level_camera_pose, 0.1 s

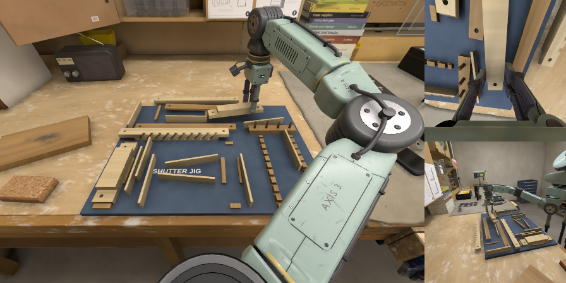R 138 349 555, 1 100 1, -19 -1 98, 33. Base. Head 0 44. Camera 431, 0 69 72, 100 0 0
R534587389501600501481499598033 B500500500 E500500

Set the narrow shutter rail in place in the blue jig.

R532586387500600502465498594021
